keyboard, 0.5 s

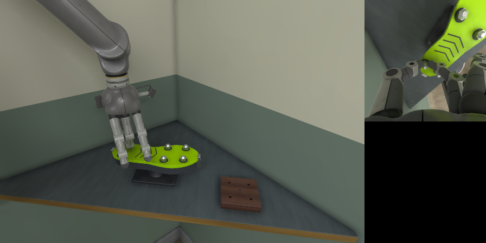R -171 358 564, 1 100 1, 41 0 -91, 10, tips 0 -17 175, 30 117 164, 0 16 177, -30 112 167. Base. Camera 461, -1 47 88, 100 1 0

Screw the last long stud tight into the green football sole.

> r32 z16 thumb 0 -13 1 index 0 2 -2 middle 0 14 1 ring 0 4 -3 B 0 0 0.1
